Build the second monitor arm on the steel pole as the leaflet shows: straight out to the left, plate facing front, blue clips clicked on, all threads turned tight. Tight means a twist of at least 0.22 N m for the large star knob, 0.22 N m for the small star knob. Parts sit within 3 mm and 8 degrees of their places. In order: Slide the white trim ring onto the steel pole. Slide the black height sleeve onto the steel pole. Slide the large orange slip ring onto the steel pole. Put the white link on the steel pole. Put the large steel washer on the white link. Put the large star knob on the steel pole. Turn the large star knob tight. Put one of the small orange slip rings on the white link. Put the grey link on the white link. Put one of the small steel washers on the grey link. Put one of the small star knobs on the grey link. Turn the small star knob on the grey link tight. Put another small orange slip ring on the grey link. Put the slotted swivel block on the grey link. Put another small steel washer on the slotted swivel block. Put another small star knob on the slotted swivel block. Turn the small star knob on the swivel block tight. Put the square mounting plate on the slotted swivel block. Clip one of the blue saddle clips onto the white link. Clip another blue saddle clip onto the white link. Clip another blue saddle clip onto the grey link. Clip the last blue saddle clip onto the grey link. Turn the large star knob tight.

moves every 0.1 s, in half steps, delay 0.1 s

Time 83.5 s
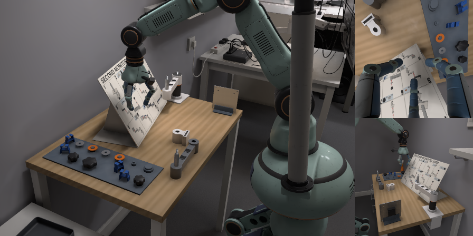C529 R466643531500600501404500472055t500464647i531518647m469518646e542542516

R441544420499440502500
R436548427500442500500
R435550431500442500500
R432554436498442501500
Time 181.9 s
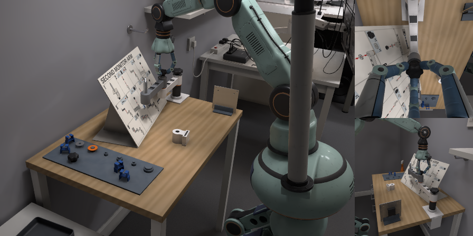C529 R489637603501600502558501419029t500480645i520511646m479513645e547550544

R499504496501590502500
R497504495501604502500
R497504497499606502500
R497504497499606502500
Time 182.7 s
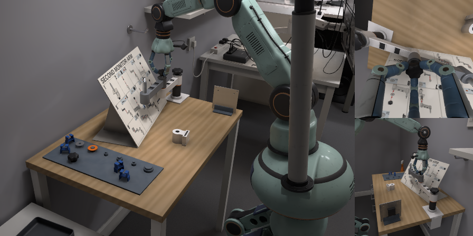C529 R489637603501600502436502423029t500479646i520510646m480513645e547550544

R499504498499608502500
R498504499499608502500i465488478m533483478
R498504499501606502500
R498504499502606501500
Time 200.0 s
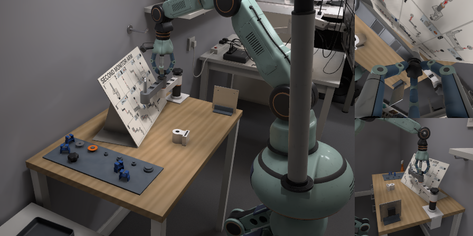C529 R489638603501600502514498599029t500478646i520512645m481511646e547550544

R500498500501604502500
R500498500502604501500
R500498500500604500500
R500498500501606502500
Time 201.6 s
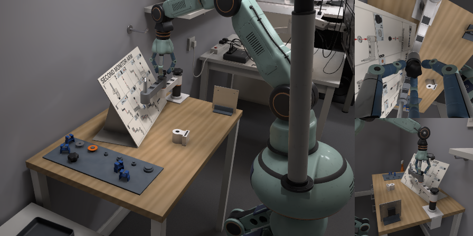C529 R489638603501600502581500441039t500472646i524514646m477514646e547550544

R500500500500456500500t500498500m498501500
R500500500501416498500
R500500500499400498500
R500500500498396499500i501501500
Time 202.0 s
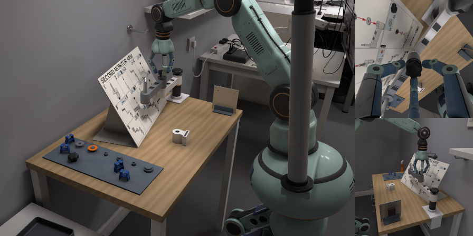C529 R489638603501600502599499490042t500471646i525514646m475515647e547550544

R500500500498396499500
R500500500501394498500
R500500500501396498500
R500500500498394499500
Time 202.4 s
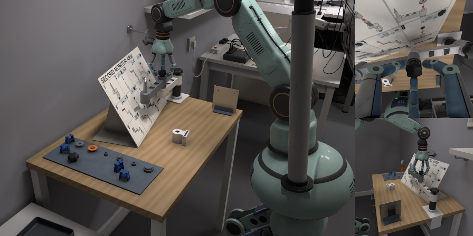C529 R489638603501600502583498556043t500470646i525515646m475515647e547550544

R500500500498396499500
R500500500499396498500
R500500500499394498500
R500500500499396498500
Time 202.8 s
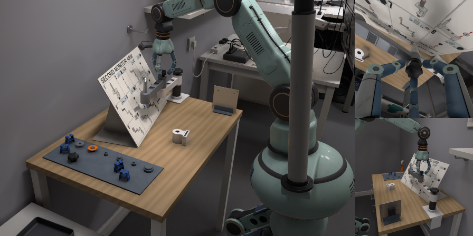C529 R489638603501600502509498600043t500470646i526515646m475515647e547550544

R500500500500394500500
R500500500498396499500
R500500500499396498500
R500500500501394498500
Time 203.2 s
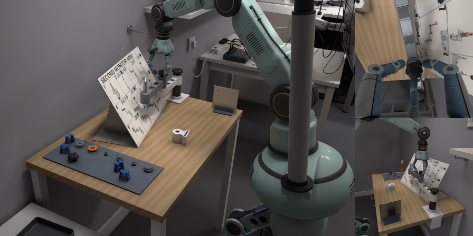C529 R489638603501600501443499582043t500470646i526515646m475515647e547550544

R500500500501396498500
R500500500499396498500
R500500500499396498500
R500500500498396499500
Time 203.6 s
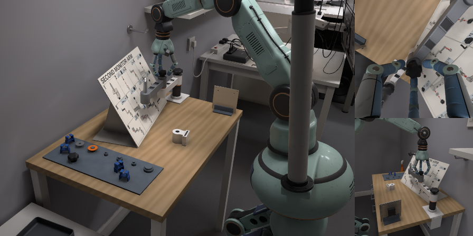C529 R489638603501600502401501517043t500470646i526515646m475515647e547550544

R500500500498396499500
R500500500499396498500
R500500500501394498500
R500500500501396498500
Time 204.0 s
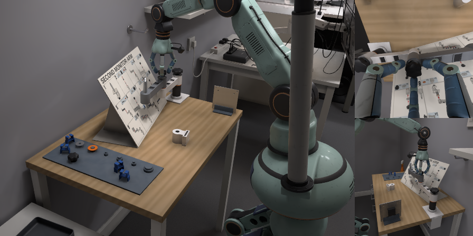C529 R489638603501600501419502441043t500470646i526515646m475515647e547550544

R500500500499396498500
R500500500498394499500
R500502500498394499500
R500500500501396498500
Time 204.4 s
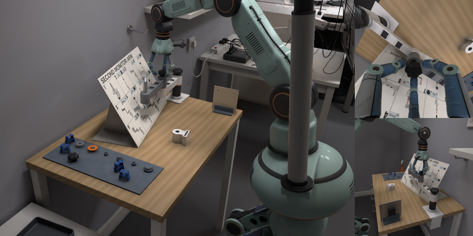C529 R489638603501600501495501400043t500470646i526515646m475515647e547550544

R500500500501394498500
R500500500498402499500t500504500i497498500m504497500
R500502500498440499500
Rm504498500
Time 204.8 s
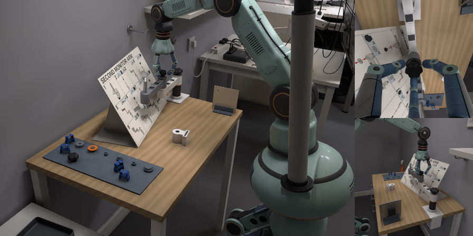C529 R489638603501600501555501416039t500472646i524514646m476514647e547550544

Rt500504501i497498501m504498500
Ri497498501m504498500
Rt500499500i496498500m501500500
Rt500506498i493496497m508495497
R500502500500506500500t500517492i480489489m521488488
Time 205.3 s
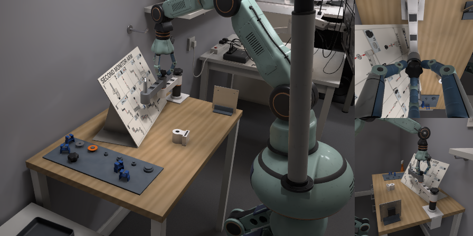C529 R489638603501600501558501418034t500475647i522513647m479512647e547550544

R500502500502544501500t500521490i476486486m525485485
R500500500502584501500
R500498500501600502500t500520490i476486485m524485485
R500500500501606502500t500523488i472485482m527483482
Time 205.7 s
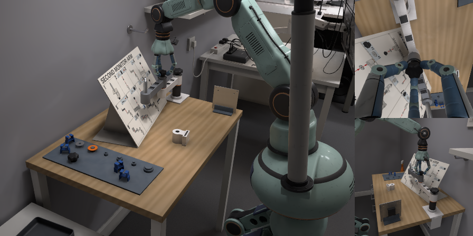C529 R489638603501600502529502404030t500477646i521511646m481512646e547550544

R502498501499604502500t500525487i469484480m529481480
R500498500499606502500t500526486i468484479m530480478
R500498500502604501500
R501498498502604501500
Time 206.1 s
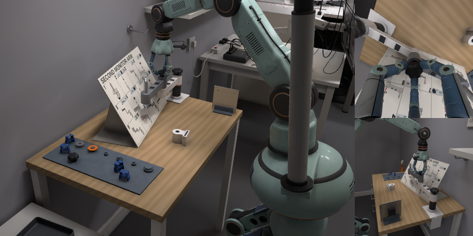C529 R489638603501600502452502412029t500477646i521511646m482512646e547550544

R501498498499606502500
R501498498499606502500
R499498498501604502500
R499498498502606501500i468485479m529479478
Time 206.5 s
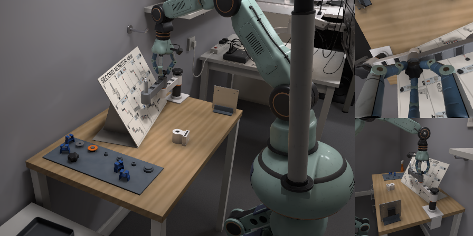C529 R489638603501600502402501482029t500477646i521510646m482512646e547550544

R499498498501606502500
R499498498501604502500
R499498498499606502500
R498498499499604502500
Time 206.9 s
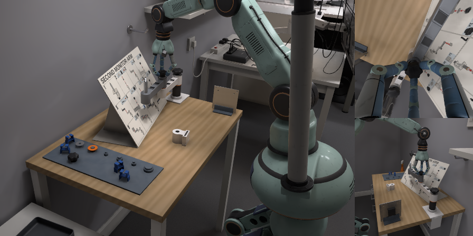C529 R489638603501600502413500549029t500477646i520511645m481511646e547550544

R498498499501604502500
R499498498501606502500
R499498498501606502500
R499498498502606501500
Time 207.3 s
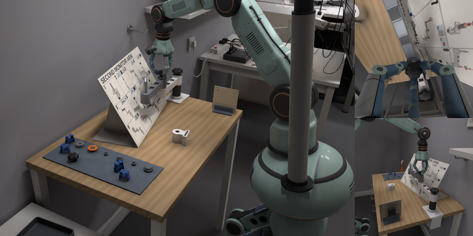C529 R489638603501600502474499596029t500477646i520512645m481511646e547550544

R499498498502606501500
R498498499501604502500
R500498500501604502500
R500498500501604502500
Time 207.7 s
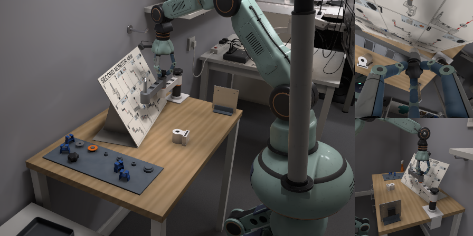C529 R489639603501600502559498581029t500478646i520512646m481511646e547550544

R500498500501604502500
R501498498501606502500
R501498498502604501500
R500498500500606500500
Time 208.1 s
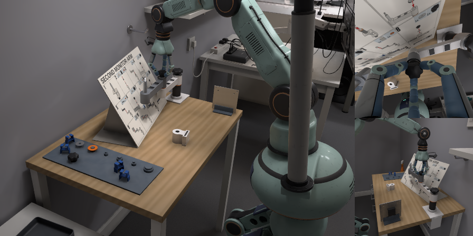C529 R489639603500600502597499525029t500477646i520512646m481511646e547550544

R500496500501606502500
R500496500501598502500t500520491i475488486m524484485
R500498500502560501500t500507497i491495496m509494496
R500498500500522500500t500499500i501500500m499500500
